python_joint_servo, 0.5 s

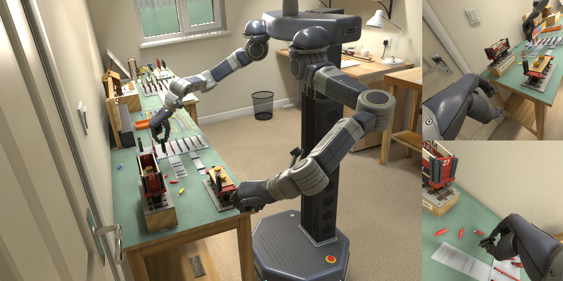R joints 28 61 -75 86 30 -77 52, 588 -96 146, 0 0 -100, 100 0 0, 4, tips 15 33 124, 16 59 125, 7 45 62, -10 42 56, -22 42 51. L joints 90 75 -96 61 137 -71 -70, 431 468 141, 5 -40 -92, -83 49 -25, 29, tips 16 -24 124, 23 -69 125, 6 -69 125, -10 -40 66, -22 -39 59. Torso joints 616. Base. Camera 692 1175 719, -22 -87 -43, -95 29 -11
right.servo_j([0.488, 1.067, -1.310, 1.499, 0.532, -1.349, 0.901])
right.gripper.move(0.004)
right.move_thumb(0.015, 0.033, 0.124)
right.move_index(0.016, 0.059, 0.125)
right.move_middle(0.007, 0.045, 0.062)
right.move_ring(-0.010, 0.042, 0.056)
right.move_little(-0.022, 0.042, 0.051)
left.servo_j([1.564, 1.312, -1.681, 1.058, 2.384, -1.242, -1.224])
left.gripper.move(0.029)
left.move_thumb(0.016, -0.024, 0.124)
left.move_index(0.023, -0.069, 0.125)
left.move_middle(0.006, -0.069, 0.125)
left.move_ring(-0.010, -0.040, 0.066)
left.move_little(-0.022, -0.039, 0.059)
torso.move(0.616)
base.move(0.000, 0.000, 0.000)

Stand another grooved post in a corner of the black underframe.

right.servo_j([0.208, 1.073, -1.304, 1.545, 0.455, -1.550, 1.159])
right.gripper.move(0.000)
right.move_thumb(0.016, 0.046, 0.120)
right.move_index(0.018, 0.047, 0.120)
right.move_ring(-0.010, 0.042, 0.057)
left.servo_j([1.565, 1.311, -1.681, 1.058, 2.384, -1.241, -1.224])
left.move_index(0.023, -0.068, 0.125)
left.move_little(-0.021, -0.039, 0.059)
